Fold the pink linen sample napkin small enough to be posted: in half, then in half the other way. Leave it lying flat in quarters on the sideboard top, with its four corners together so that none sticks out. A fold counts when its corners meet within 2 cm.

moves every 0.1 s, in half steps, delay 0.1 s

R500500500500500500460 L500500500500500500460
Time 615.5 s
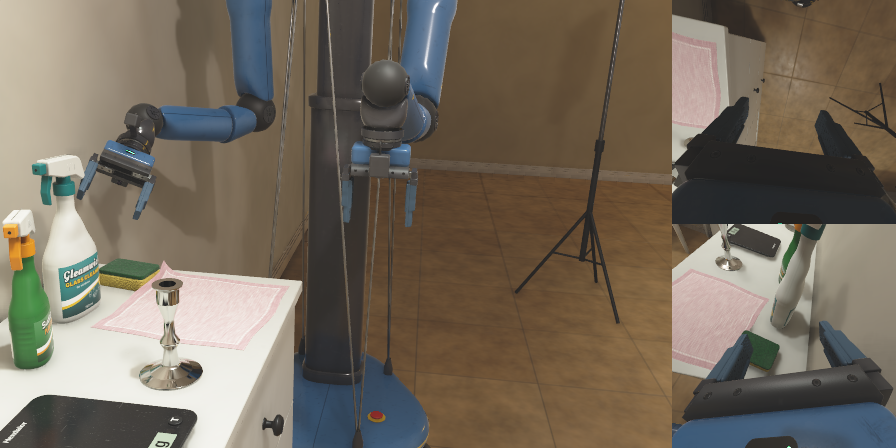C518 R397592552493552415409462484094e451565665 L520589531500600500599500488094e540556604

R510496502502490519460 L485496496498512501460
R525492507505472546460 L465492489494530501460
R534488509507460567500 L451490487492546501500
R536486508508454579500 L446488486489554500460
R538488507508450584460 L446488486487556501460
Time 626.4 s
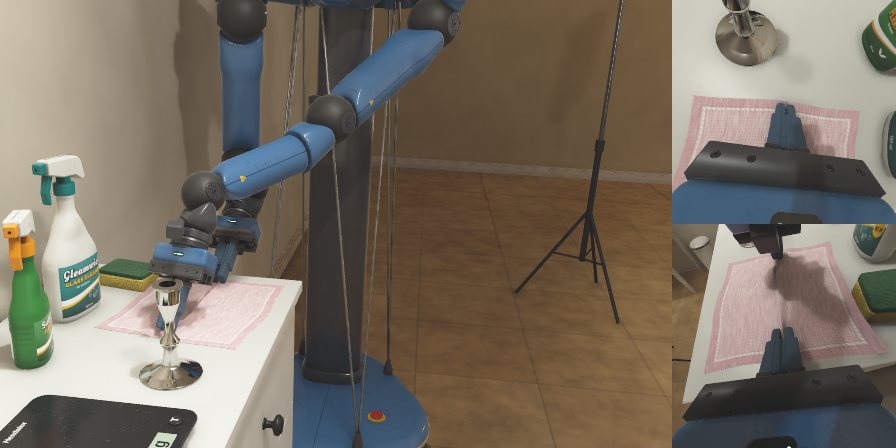C518 R448625548485556419402500518004e440598673 L436626497483581444404500529002e497555585

hold
R497486499 L500486500
R494460501 L498460501
R489436500500500500495 L489436500
R485426505 L483426505
R476424506 L475422507
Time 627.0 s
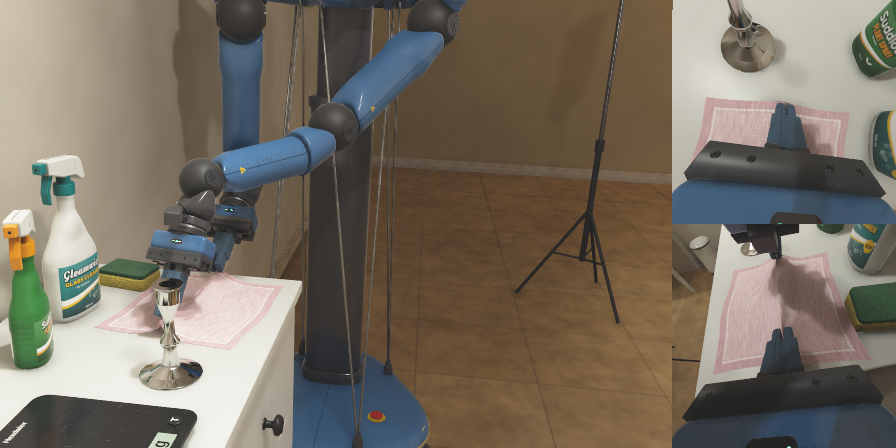C518 R446618548485557419402500518003e441599673 L435619497484582444404500529002e499558587

R468426507 L468424507
R463432505 L461430506
R469450505 L469450505
R486478502 L486478502
R498496501500500500500
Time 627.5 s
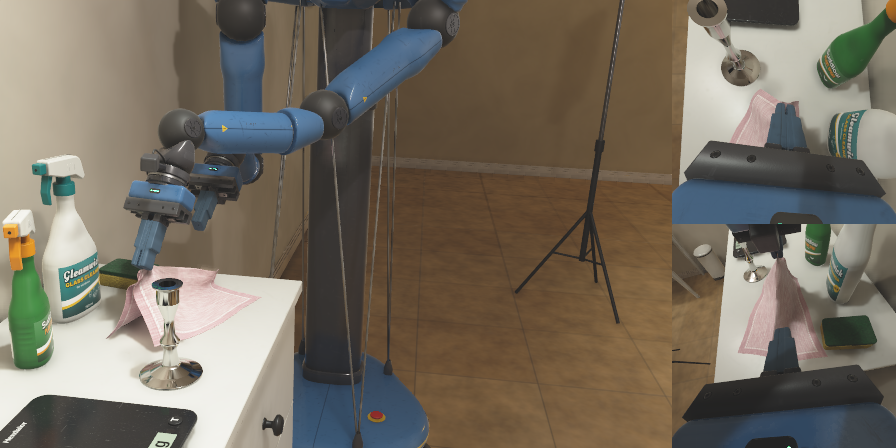C518 R438599550485557419402500518000e443599669 L427600498484581444404500529002e494552587

hold
hold
R500500500
hold
hold
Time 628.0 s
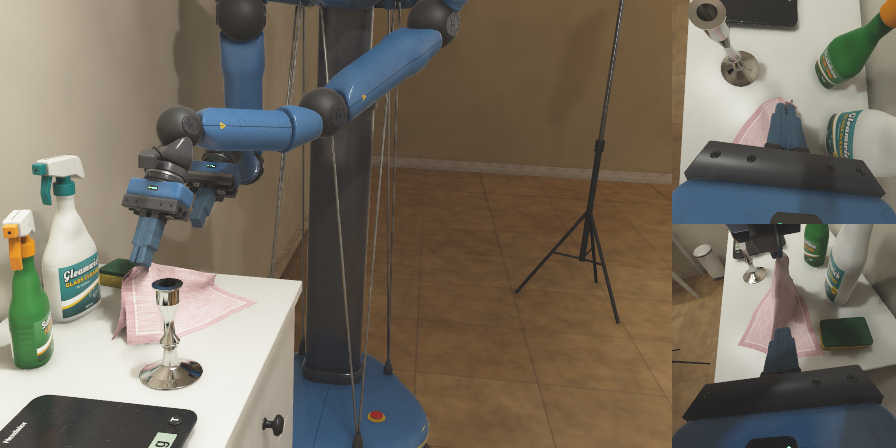C518 R438599550485557419402500518000e443599669 L426599498484581444404500529002e493552587

hold
hold
R512510517500502500540
R525522533500504500540
R531536532498508501540
R530548524498512501540
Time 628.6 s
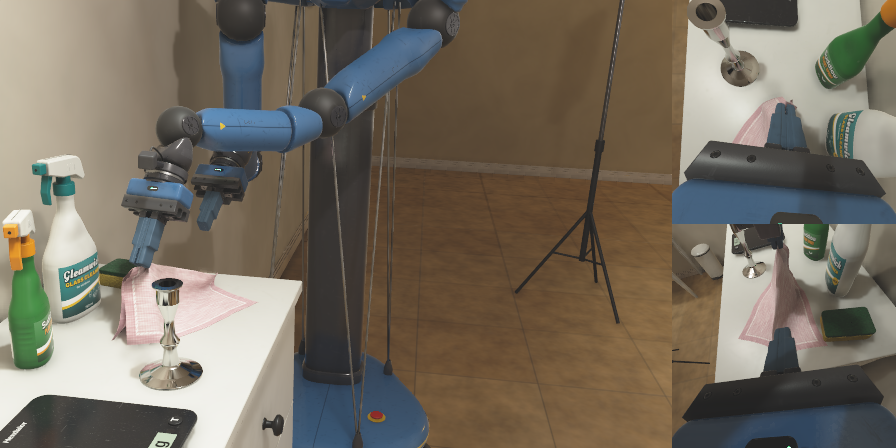C518 R441602554483557419402500521000e442598674 L426600498484581444404500529002e493552587

R527550512500512500540 L500498500
R521544504500512500539
R515538500500510500500
R510528498500508500500
R506514499
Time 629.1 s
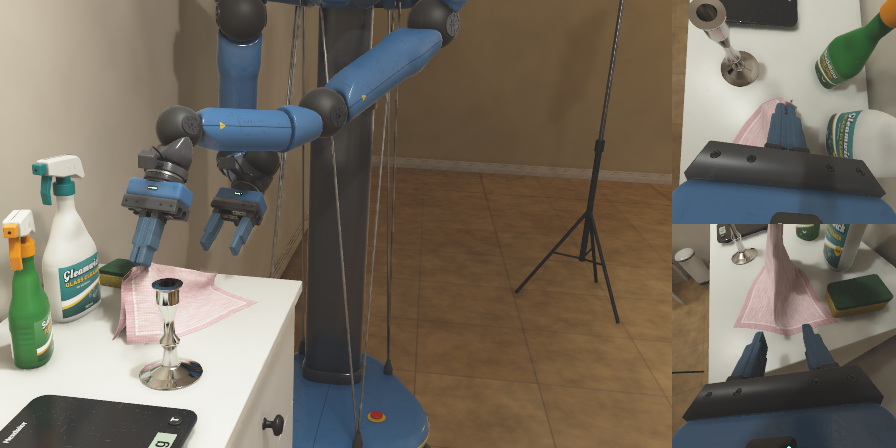C518 R447614556474556421405500531050e437598676 L426599498484581444404500529002e493552587

hold
hold
hold
hold
R498506486490504502500
R495512469483510505500
